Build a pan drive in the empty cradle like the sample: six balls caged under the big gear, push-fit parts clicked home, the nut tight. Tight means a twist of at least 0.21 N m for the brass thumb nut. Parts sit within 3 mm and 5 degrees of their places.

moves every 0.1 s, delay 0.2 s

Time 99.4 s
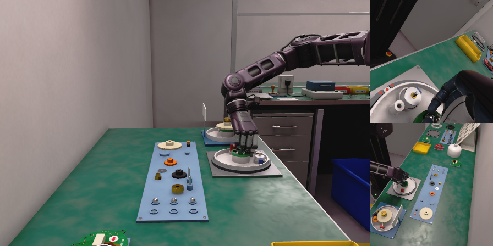C514 R546575451500600500523500403003t514527591i515547592m506537554r492536548l482534544e596506489

Rt501498500i500502500
Rt501495500i500505500
Rt500496500i499505499
Rt500499500
hold
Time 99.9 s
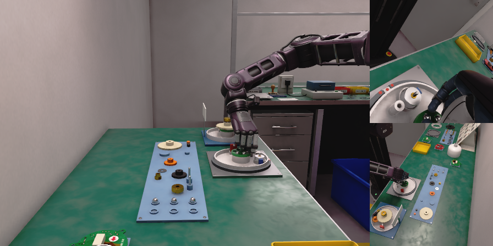C514 R546575451500600500523500403008t515523591i515551592m506537555r492536548l482534544e596506489

hold
hold
hold
hold
hold
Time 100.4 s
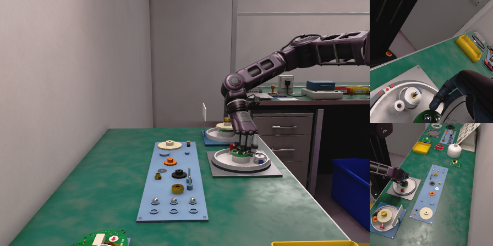C514 R546575451500600500523500403008t515524591i515552592m506537555r492536548l482534544e596506489

R501492499
R501482499
R500469499i500502500m500500501r500500501l500500501
R498464495500501500500t500498500i500504500m500499504r500500503
R488473482500507500500t500499500m500500505l501498503e495487497
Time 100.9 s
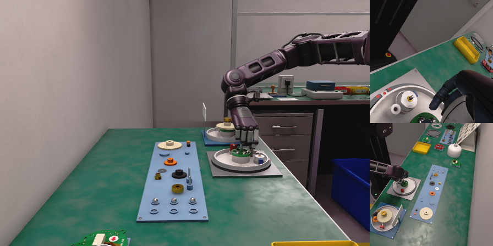C514 R546571451500600500523500403008t515524591i515552592m506537555r492536549l482534544e597505489

R477487467500514500500m500500505r500498505l501498503
R471498460500517500500m500500504r500498503
R469500457500518500500r500499503
R470501458500518500500l500500501
R471502458499518501500l500500501e473496484
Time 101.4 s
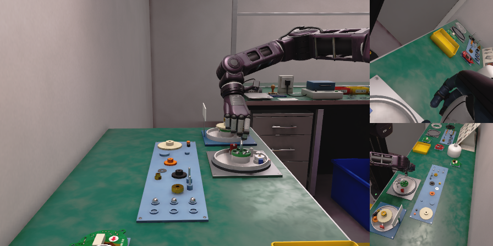C514 R537562439500600500505500400011t515523591i515556592m506536561r492534554l482532548e593501487

R471504458499518501500r500500501l500500501e473493482
R470504458500518501500e471495479
R470505459500519501500l500501501e470496476
R470507459500519501500e469493472
R471510459500518501500e469490468
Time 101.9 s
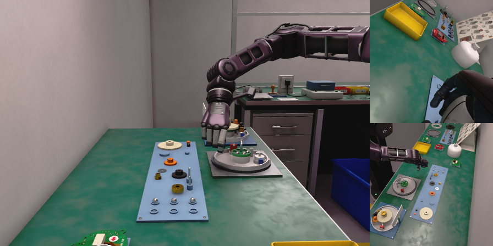C514 R520564417500600500471500404011t515523591i515556592m506536562r492534555l482532549e575498476

R472511460500518501500
R474515463500517501500
R477518467500516501500
R484519477500512501500e482502472
R491517487500509501500e490507484
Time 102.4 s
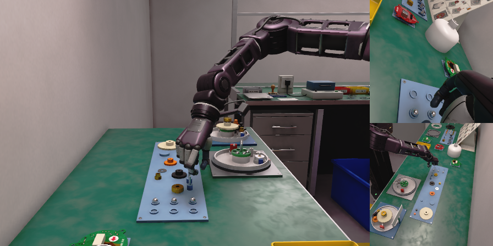C514 R507569399500600500446500416011t515523591i515556592m506536562r492534555l482533550e562495462

R497511495
R500504498500502500500
R500500499
hold
hold
R503506500e501506503
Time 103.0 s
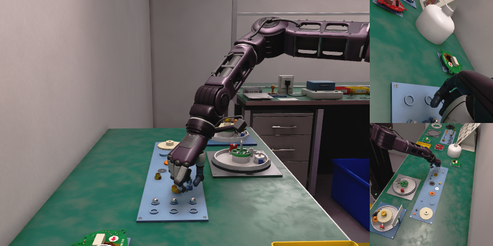C514 R504575395500600500437500422011t515523591i515556592m506536562r492534555l482533550e557496453

R504513500e500512502
R504516500e501514503
R502515499e500516502
R501511499e500513501
R500507499
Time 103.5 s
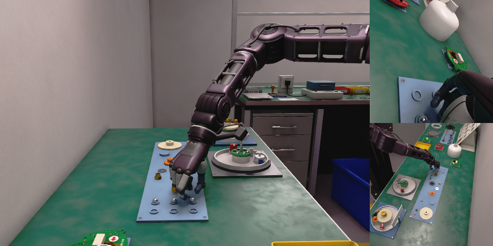C514 R505581395500600500437500422011t515523591i515556592m506536562r492534555l482533550e557502454

Re501505501
R501500499
hold
Rt500505500i500495500
hold
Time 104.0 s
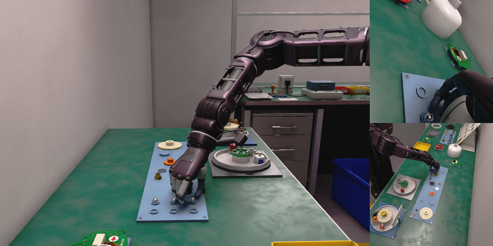C514 R505583395500600500437500422011t515523591i515556592m506536562r492534555l482533550e558504455

Ri500495500
Ri501494500
Ri501494500
Rt500501500i501494500
Rt500498499i500499499
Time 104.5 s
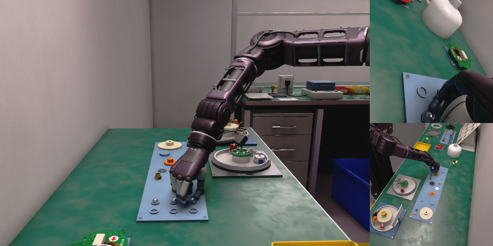C514 R505583395500600500437500422002t515528591i515549592m506536562r492534555l482533550e558504455

Rt500502497i500497497m500500499r500500499l500500499
Rm500500497r500500497l500500498
Rt501505498i501496498
Rt501504499i501497499m500500497l501500498
Rt500503499m500500497r500500498l501501498
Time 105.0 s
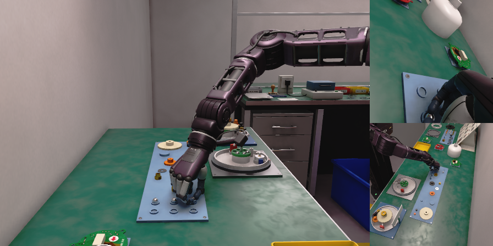C514 R505583395500600500437500422002t514526590i515547592m506536560r492534554l482533548e558504455

Ri500497499
Rr500501498
R500495499500501500500
R500487500500503500500
R502475502500507500500
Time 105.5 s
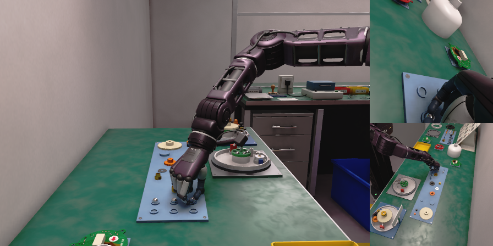C514 R505583395500600500437500422002t514527590i515547592m506536557r492534551l483534546e558504455

R505464505499511499500
R509457512498515498500
R514454519497517497500
R519457527497518497500
R522461532497518498500t501503499i501496498
